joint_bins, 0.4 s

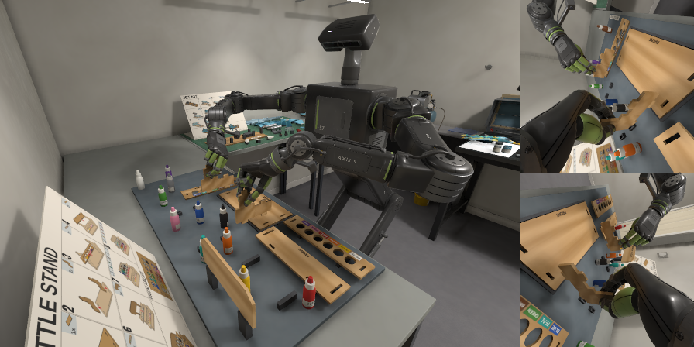R joints 83 54 -85 106 87 -41 -52, 541 -145 925, 58 0 -81, 0 100 0, 2, tips 15 38 124, 23 55 125, 7 54 125, -10 42 56, -22 41 51. L joints 75 44 -74 107 72 -48 -39, 539 80 925, 58 0 -81, -1 100 -1, 2, tips 15 -38 124, 24 -55 125, 7 -55 125, -10 -42 56, -22 -42 51. Torso joints 355. Base. Camera 850 588 1283, -53 -74 -42, -81 59 -1

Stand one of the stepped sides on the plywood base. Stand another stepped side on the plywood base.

118 156 126 177 96 134 161 1 128 128 128 128 128 128 128 128 128 128 128 128 128 128 128 113 150 128 177 97 126 163 0 128 128 128 128 128 128 128 128 128 128 128 128 128 128 128 128 128 128 128
